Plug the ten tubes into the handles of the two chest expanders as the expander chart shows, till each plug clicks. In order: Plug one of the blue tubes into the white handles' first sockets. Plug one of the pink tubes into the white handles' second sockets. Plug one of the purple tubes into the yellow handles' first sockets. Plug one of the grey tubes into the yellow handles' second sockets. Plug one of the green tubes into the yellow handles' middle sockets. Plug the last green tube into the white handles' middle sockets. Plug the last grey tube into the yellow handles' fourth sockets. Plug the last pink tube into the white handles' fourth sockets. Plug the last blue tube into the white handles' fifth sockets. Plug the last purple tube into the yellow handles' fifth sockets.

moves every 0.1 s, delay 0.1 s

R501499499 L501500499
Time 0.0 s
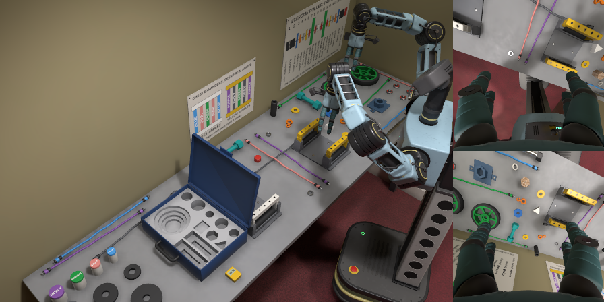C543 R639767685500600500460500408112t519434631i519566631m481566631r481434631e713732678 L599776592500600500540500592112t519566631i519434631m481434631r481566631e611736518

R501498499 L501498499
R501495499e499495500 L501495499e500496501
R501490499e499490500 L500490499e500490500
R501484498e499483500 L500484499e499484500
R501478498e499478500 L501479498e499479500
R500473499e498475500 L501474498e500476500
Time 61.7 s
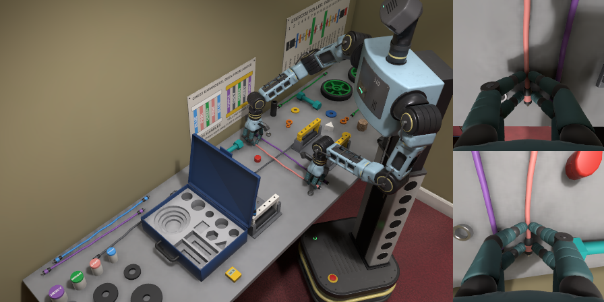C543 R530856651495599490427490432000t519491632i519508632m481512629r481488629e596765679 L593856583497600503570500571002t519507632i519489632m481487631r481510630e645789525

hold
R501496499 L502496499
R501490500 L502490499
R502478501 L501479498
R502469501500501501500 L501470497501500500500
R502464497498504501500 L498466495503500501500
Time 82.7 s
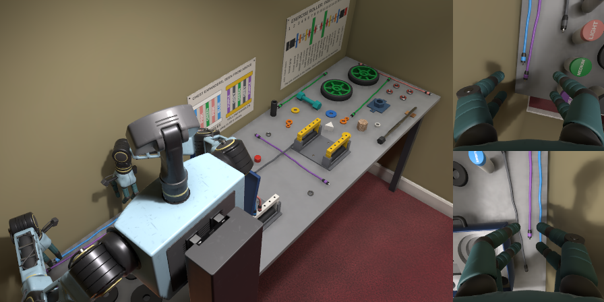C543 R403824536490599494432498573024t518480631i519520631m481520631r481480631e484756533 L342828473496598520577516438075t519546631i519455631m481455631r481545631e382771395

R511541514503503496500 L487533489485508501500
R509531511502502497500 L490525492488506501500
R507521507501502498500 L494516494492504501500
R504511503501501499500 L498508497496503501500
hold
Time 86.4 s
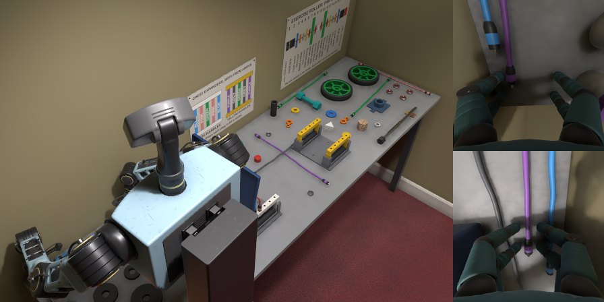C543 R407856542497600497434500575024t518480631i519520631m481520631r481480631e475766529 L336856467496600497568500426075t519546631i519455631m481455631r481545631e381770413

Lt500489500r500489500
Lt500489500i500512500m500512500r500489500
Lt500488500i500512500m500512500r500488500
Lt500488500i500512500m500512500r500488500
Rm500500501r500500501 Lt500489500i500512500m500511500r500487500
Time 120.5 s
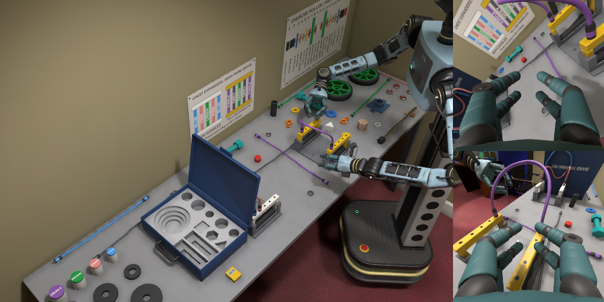C543 R598819655470534411405497530018t518483631i519517631m481517631r481483631e687779716 L599821579432542560569563535024t519520631i519480631m481480631r481520631e691766505

B524517442
B527520434
B530521430
B530521428
B529521429
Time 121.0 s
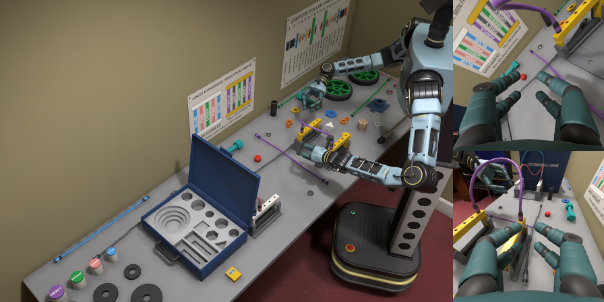C543 R595819669453534419413497549018t518483631i519517631m481517631r481483631e695779712 L580821595446542573575563520024t519520631i519480631m481480631r481520631e652766505

B527520434
B524517442
B520514453
B515511465
B508507479
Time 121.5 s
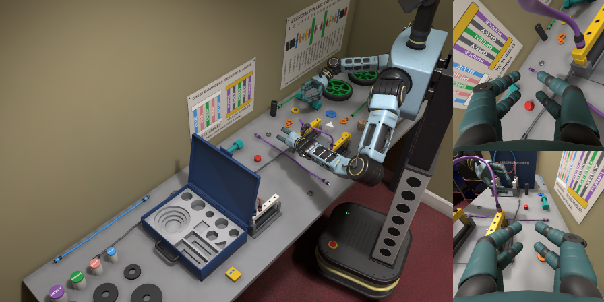C543 R595819689433534434429497570018t518483631i519517631m481517631r481483631e703779705 L561821621466542584578563500024t519520631i519480631m481480631r481520631e612766513

hold
L503499500500500500500
hold
hold
L499500500
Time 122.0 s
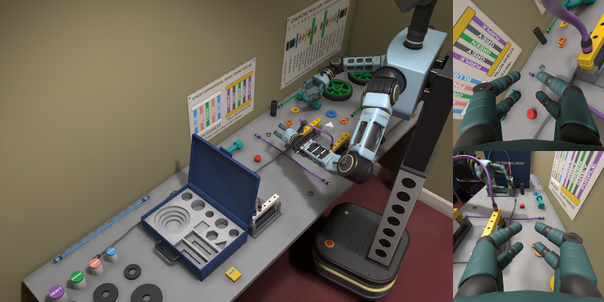C543 R596819692431534436432497573018t518483631i519517631m481517631r481483631e704779703 L560821625469542586578563497024t519520631i519480631m481480631r481520631e606766515

hold
hold
hold
hold
hold
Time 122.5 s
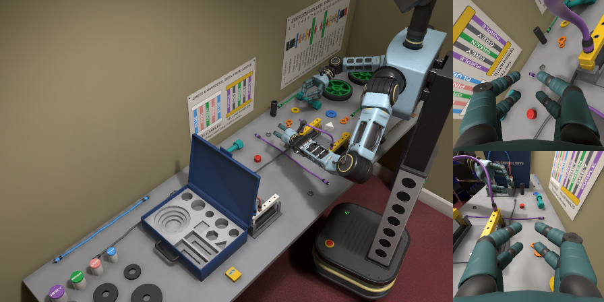C543 R596819692431534436431497573018t518483631i519517631m481517631r481483631e704779703 L560821625470542585578563497024t519520631i519480631m481480631r481520631e606766515

R501501499501500499500 L499500499498501499500
R501503499501499498500 L496499498496502498500
R502506498502499496500 L492499496493503496500
R503509497503498495500 L487499495490504495500
R503512496504498493500 L483500494486506493500
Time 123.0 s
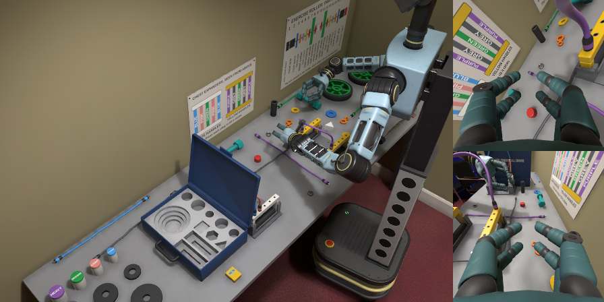C543 R596820691432536436431498572018t518483631i519517631m481517631r481483631e703779704 L558821624472546584579561493024t519520631i519480631m481480631r481520631e604764515

R503514496505497492500 L481500493483507492500
R503516496506497491500 L479500492482508491500
R504516495506497491500 L479499492482508491500
R504516495506497491500 L479499491482508491500
R505516495505497491500 L479500491482508492500
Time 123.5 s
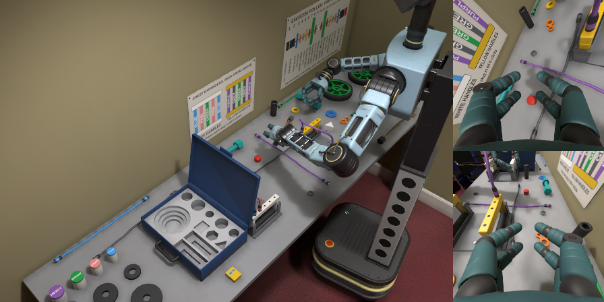C543 R597827690440549437428500569018t518483631i519517631m481517631r481483631e701778706 L550822621488568573584546472024t519520631i519480631m481479631r481520631e594759519

R505516496505497491500 L480504490481508493500
R506517497505497491500 L482509488480507495500
R507517497506497491500 L484514485480506498500
R508518497506496490500 L485518483480506500500
R509517497506496490500 L486521481479506502500
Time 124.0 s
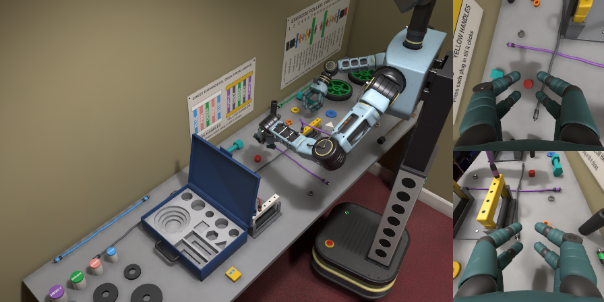C543 R599835688450561439425505566018t518483631i519517631m481517631r481483631e698777707 L542826616503586551584526452024t519520631i519480631m481479631r481520631e586761528

R509518497505496491500 L486522480479507503500
R509518497505497491500 L486523480479507503500
R508518498505497491500 L487523480479506503500
R508516498505497491500 L488522482481505503500
R507514498505497492500 L489519484483505503500
